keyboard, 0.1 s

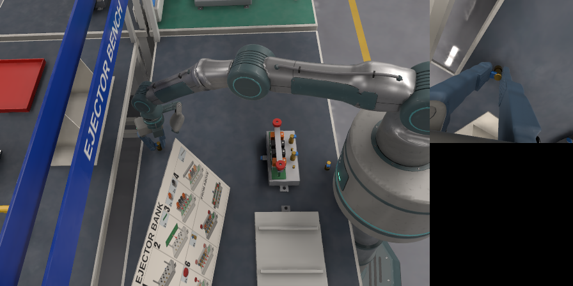R -262 1198 808, 0 100 -1, 94 1 35, 20. Base. Camera 1227, -5 83 56, 100 6 0

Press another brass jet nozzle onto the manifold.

> x10
